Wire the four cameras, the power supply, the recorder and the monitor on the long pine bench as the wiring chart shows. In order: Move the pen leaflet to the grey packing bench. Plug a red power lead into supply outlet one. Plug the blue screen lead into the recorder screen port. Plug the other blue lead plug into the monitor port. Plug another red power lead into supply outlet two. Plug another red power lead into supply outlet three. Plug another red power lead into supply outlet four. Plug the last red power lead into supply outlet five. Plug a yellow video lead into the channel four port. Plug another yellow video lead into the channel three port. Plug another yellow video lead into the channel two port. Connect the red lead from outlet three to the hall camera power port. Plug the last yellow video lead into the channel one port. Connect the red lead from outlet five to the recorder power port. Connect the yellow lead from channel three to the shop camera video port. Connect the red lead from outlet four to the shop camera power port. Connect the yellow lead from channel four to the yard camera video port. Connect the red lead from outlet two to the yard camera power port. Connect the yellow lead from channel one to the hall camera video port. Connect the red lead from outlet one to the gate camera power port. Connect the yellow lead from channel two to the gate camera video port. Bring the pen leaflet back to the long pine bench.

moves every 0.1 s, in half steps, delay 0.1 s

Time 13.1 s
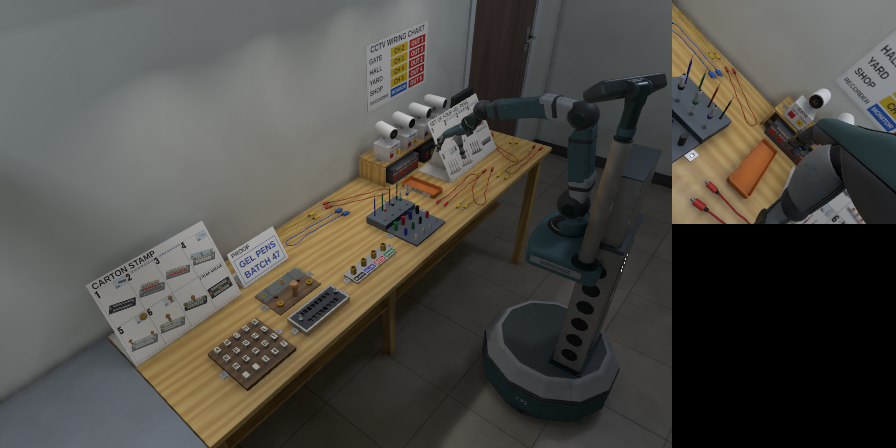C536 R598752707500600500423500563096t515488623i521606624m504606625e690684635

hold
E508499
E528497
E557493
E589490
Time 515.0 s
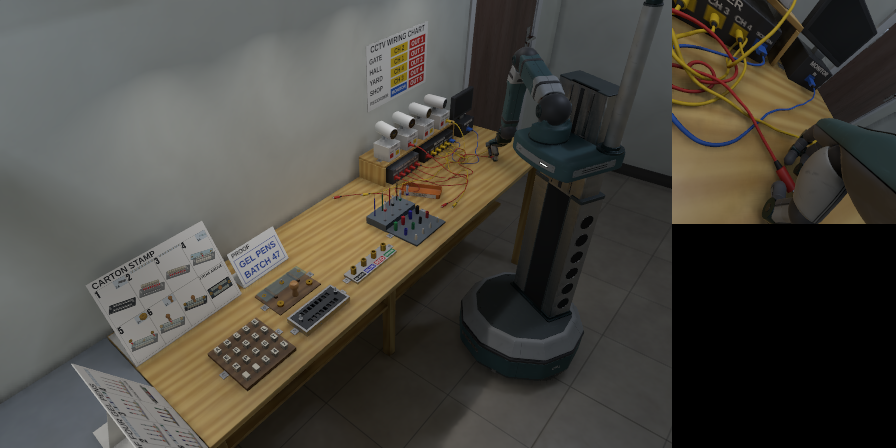C536 R670813797503600501493499600014t517527606i517568607m506544574e675674750

hold
Ri500495500
Rt500501500
Rt500501500i500495500
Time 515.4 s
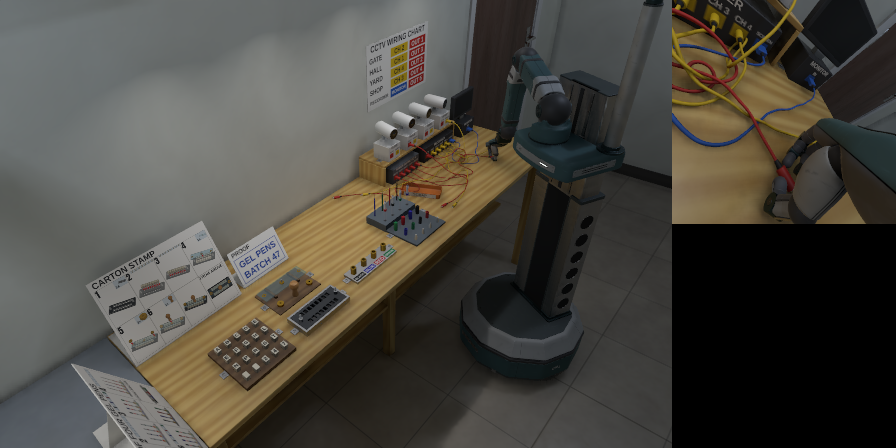C536 R670813797503600501493499600006t518532606i518561608m506544574e675674750

Rt500503500i501495500
Rt500504500
Rt500500499i500499499
Rt500502498i500498498m500500498
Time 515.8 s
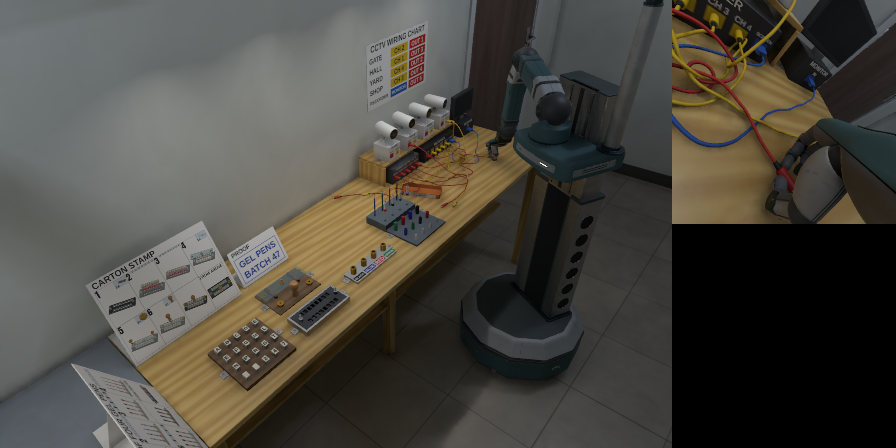C536 R670813797503600501493499600003t518533607i519558608m506544574e675674750

Rt501504497i501496497m500500497
Ri501496498m500500497
Rt501505498i501495498m500500497
Rm500500497
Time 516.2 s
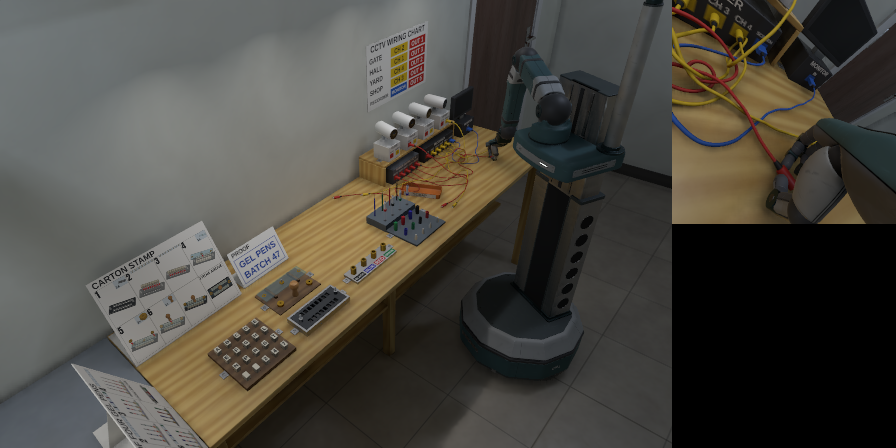C536 R670813797503600501493499600002t518534606i519557607m506544572e675674750

Rm500500497
Rt500505498m500500497
hold
Rt501507497i501493497m500500497
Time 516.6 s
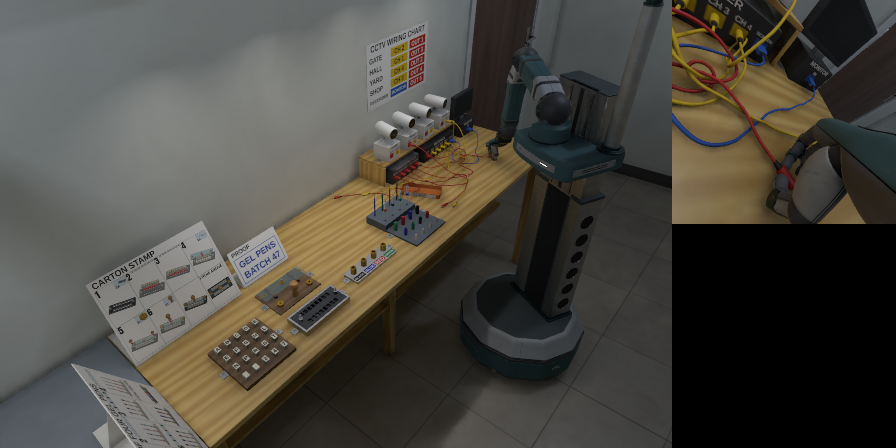C536 R670813797503600501493499600001t518534606i519557607m506544568e675674750

Rt502512494i502489494m500500497
R500496500t502515492i502486492m500500497
R500480500500498498500m500501498
R498462500499492496500t502515492i501486492m500501498
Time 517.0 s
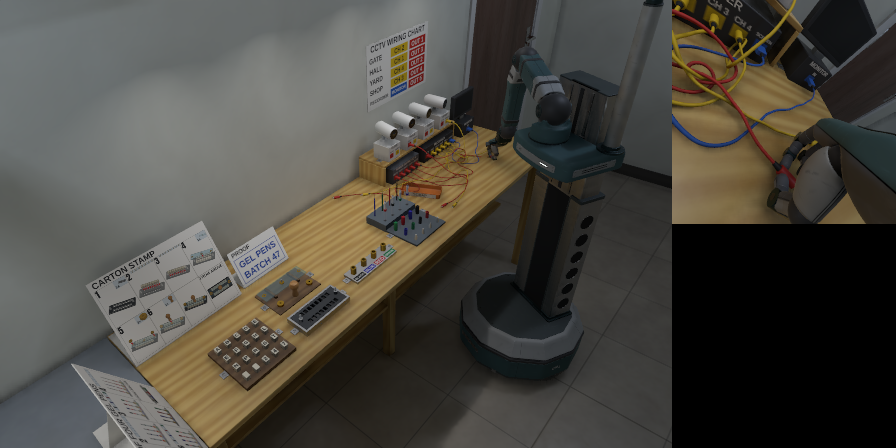C536 R670812797503600501493499600000t517535605i521556607m506544564e675674750

R490442500496478487500
R484430501492464477500
R478434504493450469500
R474448502492440465500
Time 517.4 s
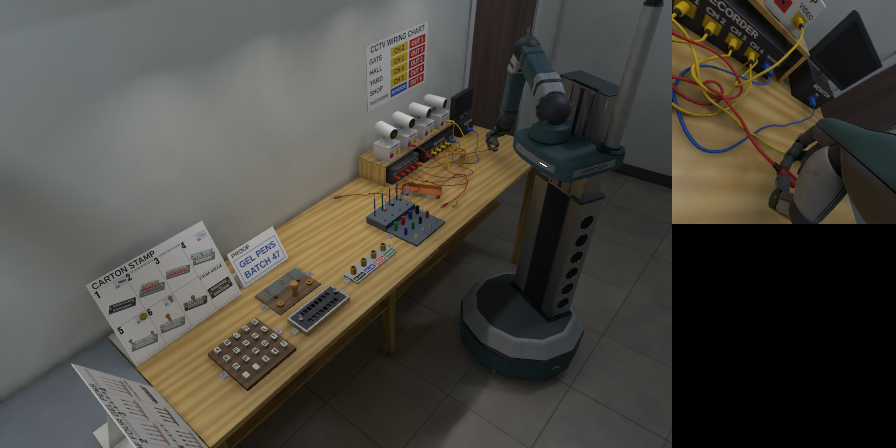C536 R668799797516599500473504596000t516536605i519556607m506545563e673663747

R470460505490436463500
R468466505490436465500
R467470508492436467500
R465472508492434467500t504515493
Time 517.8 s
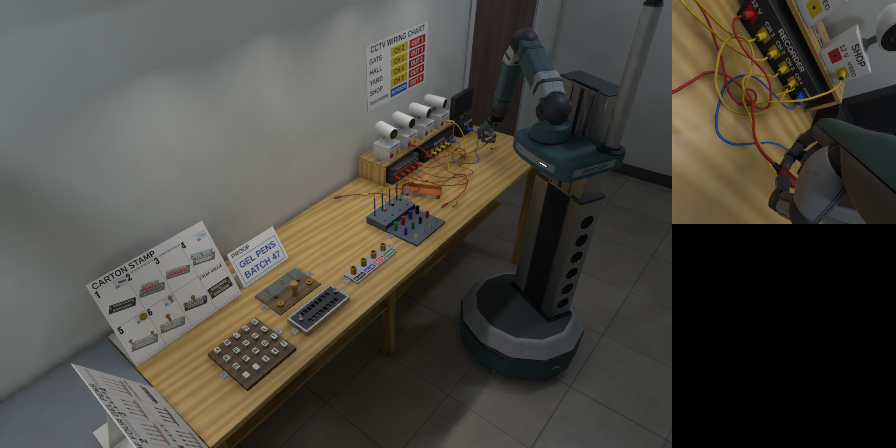C536 R663790798540591508435522573000t516536605i519556607m506545563e668654742

R461474511493434469500
R458474513495434470500
R454478514495434472500
R452480518495434472500
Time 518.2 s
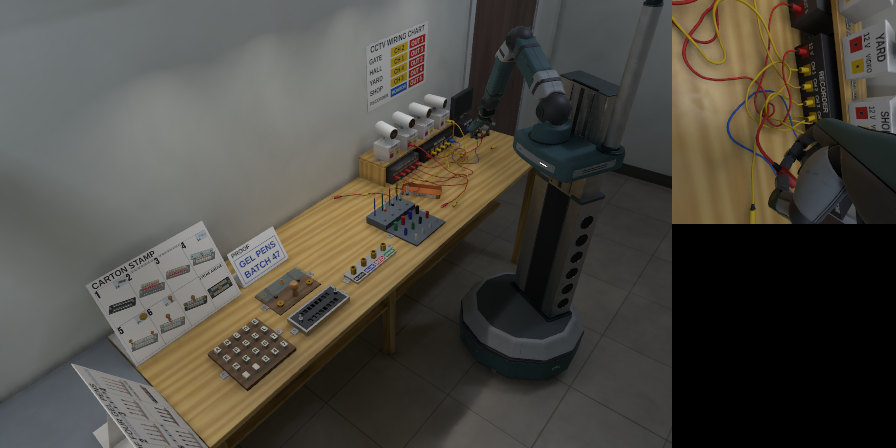C536 R653784802552579531415545527000t516536606i519556607m506545563e661651739

R453480520496434474500
R451482520496434474500t505515492
R447484523496434476500
R444484528496436478500
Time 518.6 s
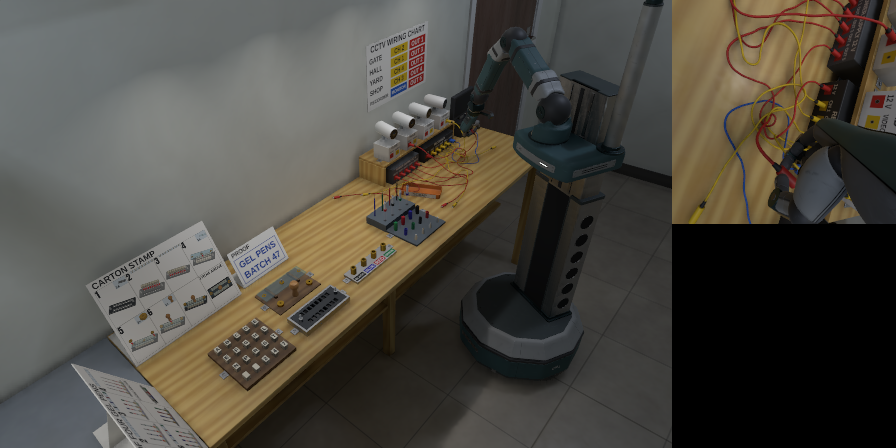C536 R644780807547572552421560489000t517536606i519556607m506545563e656651738

R437488537497440480500
R434494544497446484500
R433504550498460488500
R436508553499474494500
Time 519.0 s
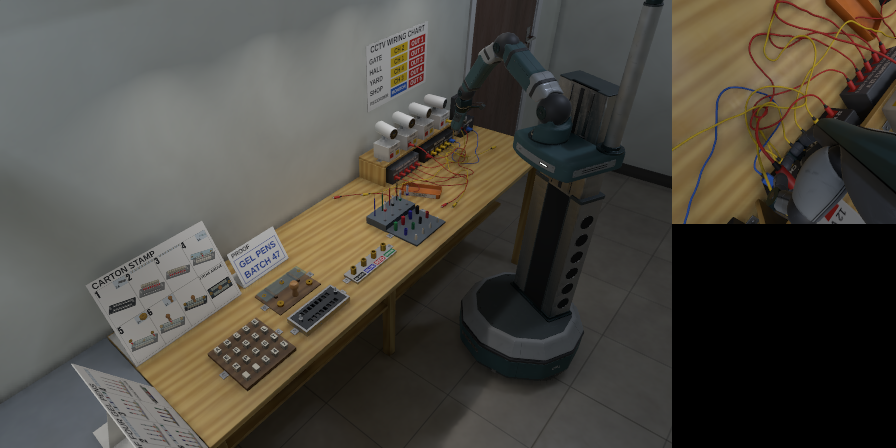C536 R630778816531568567442569457000t518535606i519556607m506545563e650656739

R452508542500486498500
R470506525500494500500
R486502511
hold
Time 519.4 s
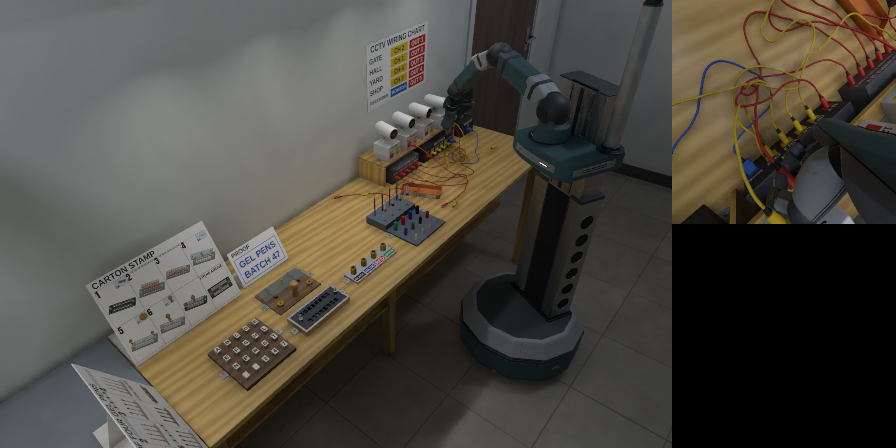C536 R620780824526568569447570451000t518535606i519556607m506545563e646666741

R500500500502498500500
R500500500
R500500500500500500500
hold
R500500500
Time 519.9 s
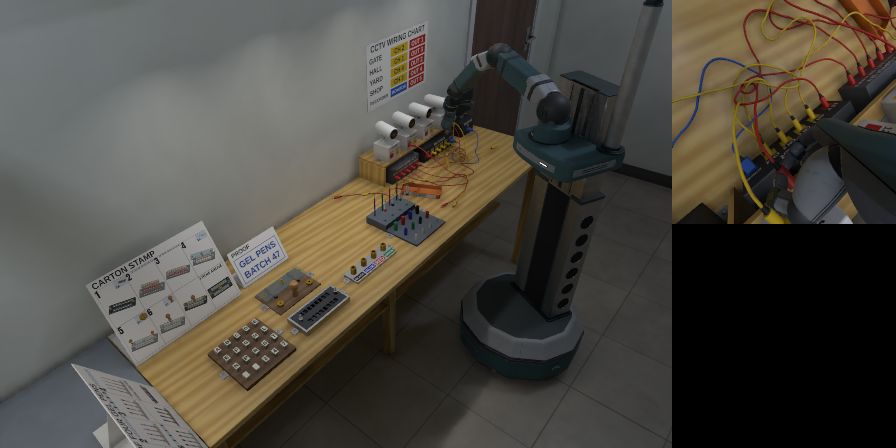C536 R620780824525567570448570451000t518535606i519556607m506545563e645666741

R495504505
R488506510
R486506511
R491506508500498500500
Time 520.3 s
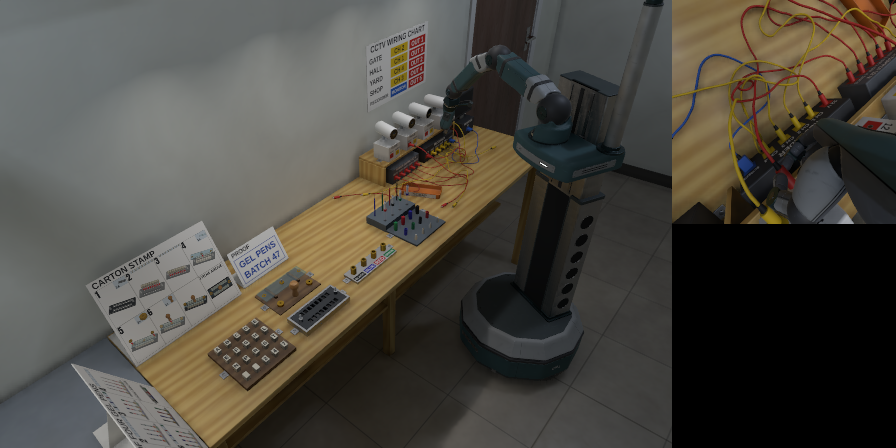C536 R618780825525567569448570451000t518535606i519556607m506545563e645668742

hold
R498500500
hold
hold
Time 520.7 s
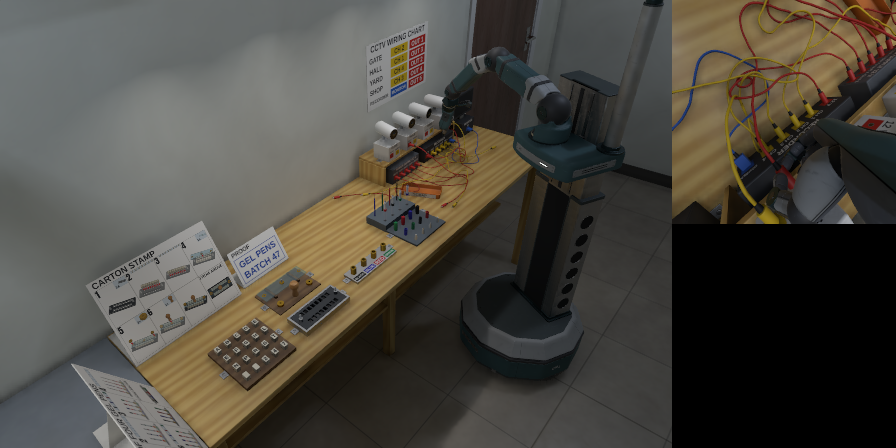C536 R617781826525567570448570451000t518535606i519556607m506545563e644670742

hold
R497498505
R493498507
R491500508
R491500508
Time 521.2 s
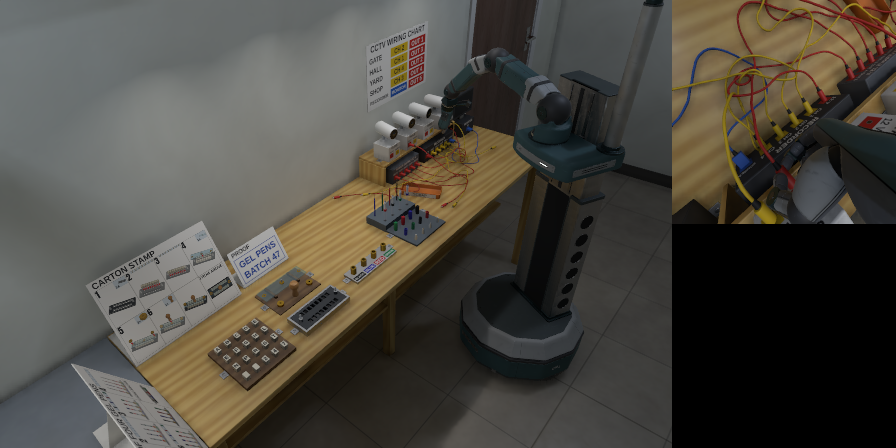C536 R616781827525567570448570451000t518535606i519556607m506545563e644671742

R495498505
R496498503
hold
hold
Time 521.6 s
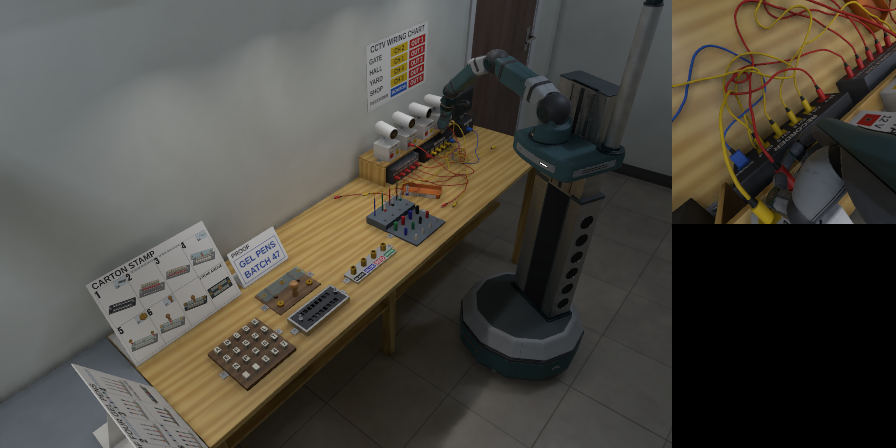C536 R616781828525568570448570451000t519535606i519556607m506545563e644672742

R498494502t502513493i502487492
R498490500500498500500t502511495i502489494
R496488501t502509496i501491495
R496488501t501508496
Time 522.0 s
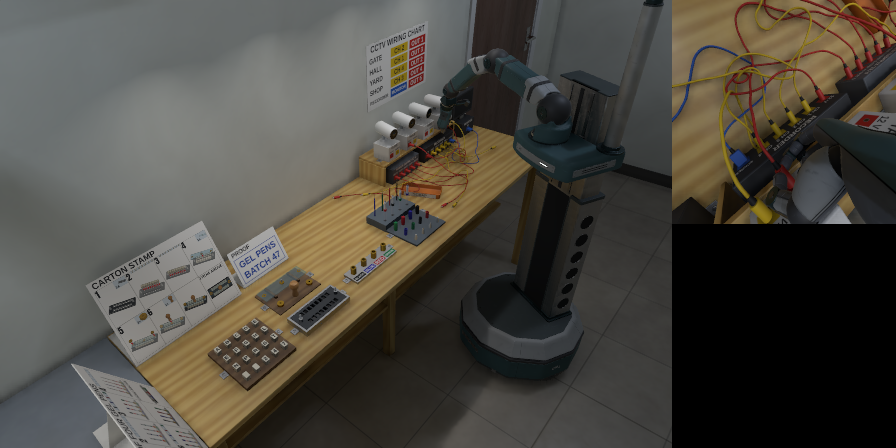C536 R615780827524567570449570450000t519535606i521556608m506545563e644671742

R498492500t501507496i499492495
Rt502507497i501493496
Rt502506497
Ri501494496
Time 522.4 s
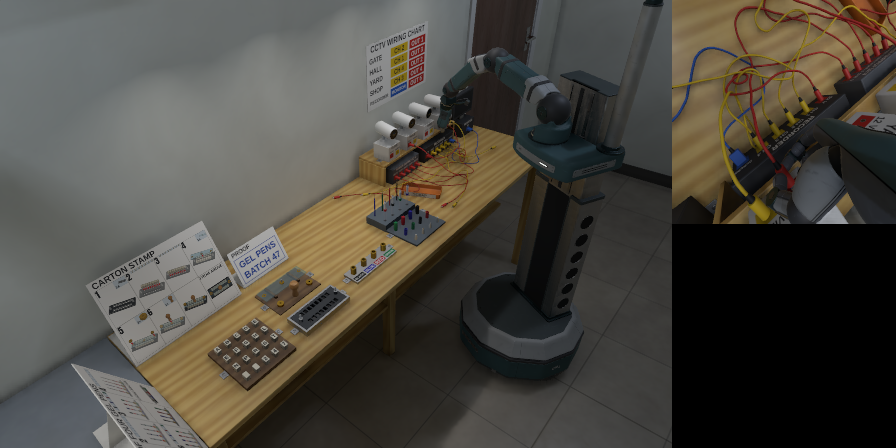C536 R615779827524568570449570450001t519535606i518557608m506545563e644671742

Rt502507497i502492496
R495496507t502513493i503487492m500500501
R491494510t502516491i503484490
R492494512
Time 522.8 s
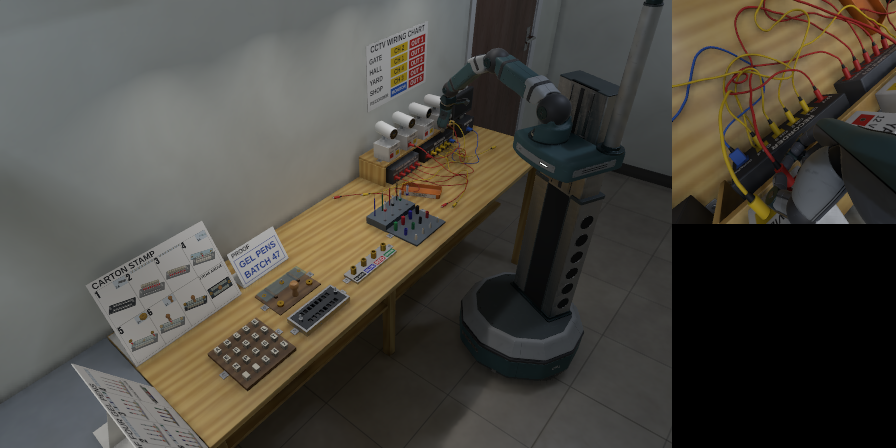C536 R615779828524568569449570450000t519536606i518557608m506545563e644671742

R490492512t502515492m500500499
R492492512i503483489
R489492510
hold
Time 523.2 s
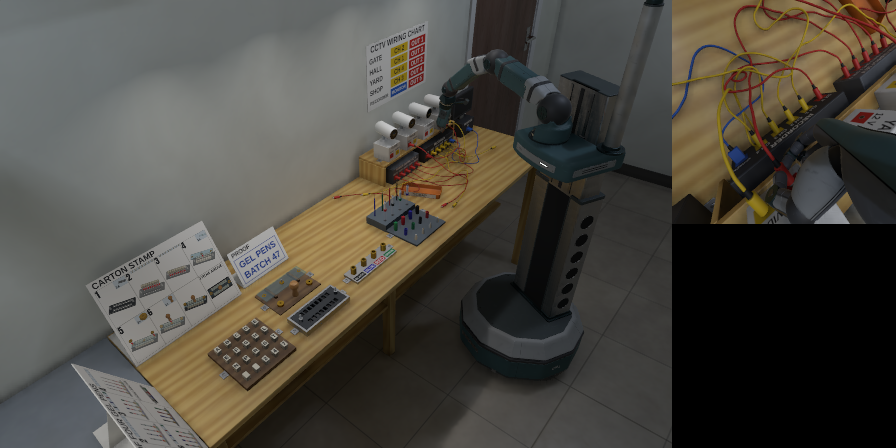C536 R614779828524568569449570450000t520537605i519557608m506545563e643672742

R491490510
R492490512
R490490512
hold
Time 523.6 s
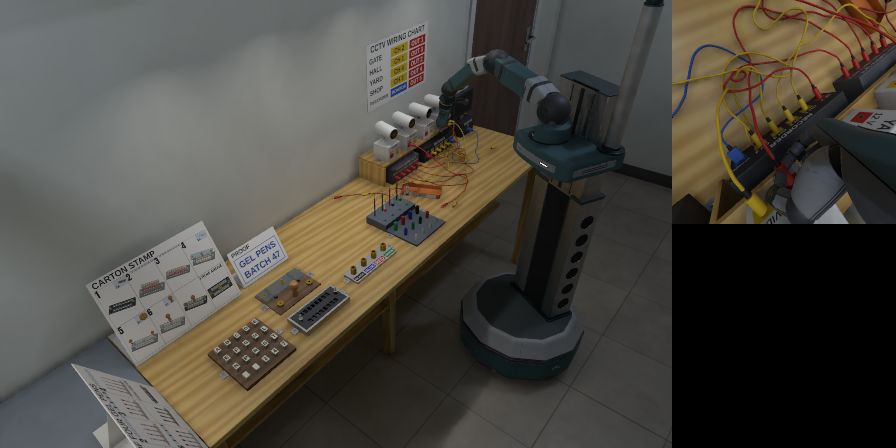C536 R614779828524568569449570450000t521537605i519557608m506545563e643673742

Rt499515491i503483489
hold
hold
R497494507
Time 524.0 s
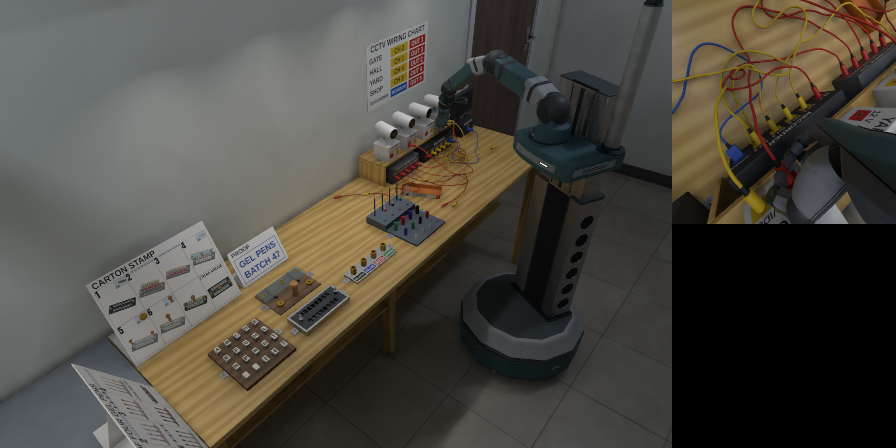C536 R614779829524568569449570450000t520537605i519558608m506545563e643673742

hold
R497494505
R500496502
R502496500
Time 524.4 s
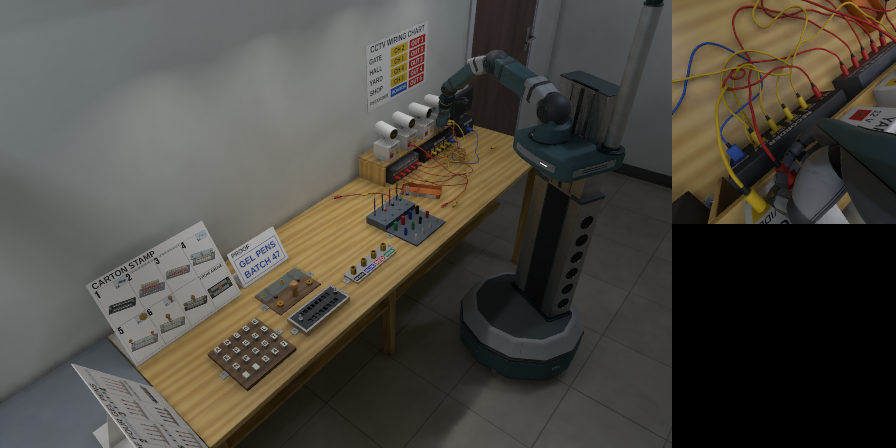C536 R614779829524568570449570450000t519537605i519558608m506545563e643673742

R504496497
hold
R502496498
hold
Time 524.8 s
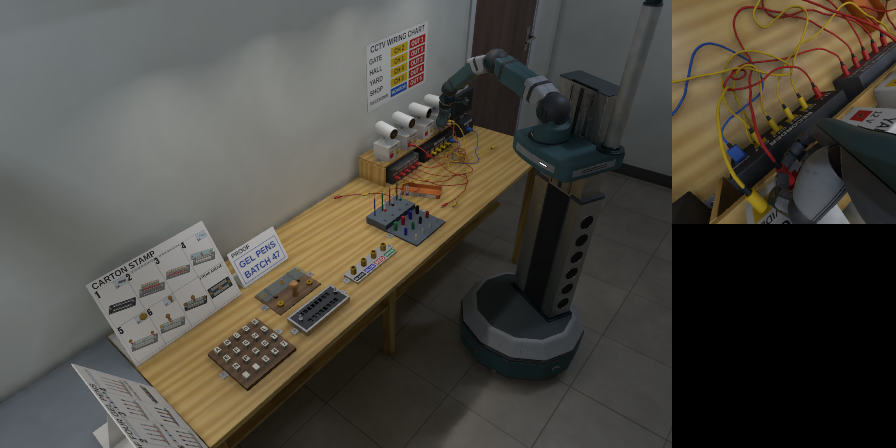C536 R614779829524567570449570450000t518537605i519558608m506545563e643672742

hold
R500498500
hold
hold
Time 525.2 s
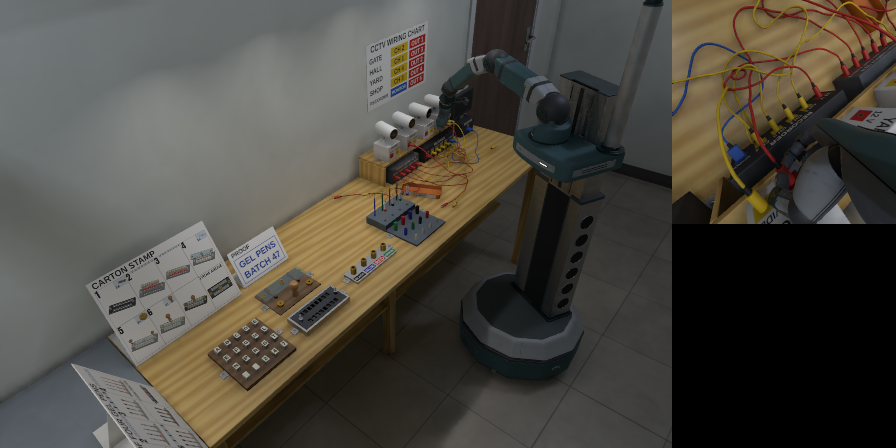C536 R614779829524568570449570450000t518537605i519558608m506545563e643672742

Rt503515491
R500500500
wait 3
Rt503513492i503484490
Rt501506497i501492496
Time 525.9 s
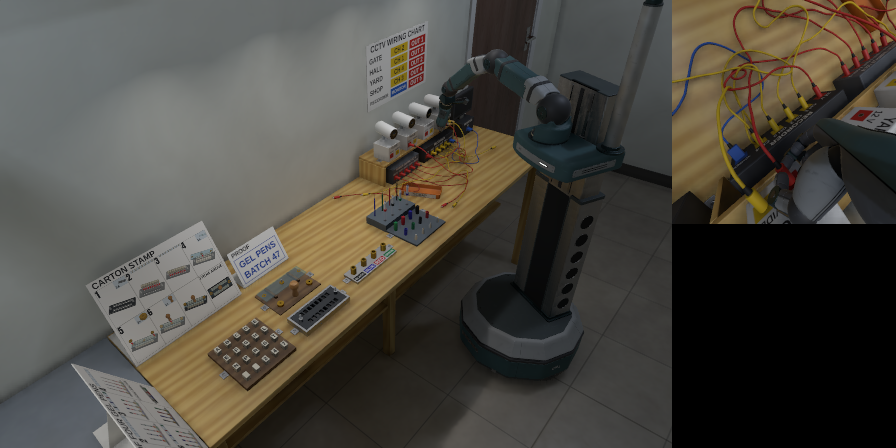C536 R614779829524567570449570450000t518537605i519558608m506545563e643672742

Rt500499500i501500500
R500498500t500497501i500502500
Rt500496501i500504500
Rt499491500i498509499m500499504
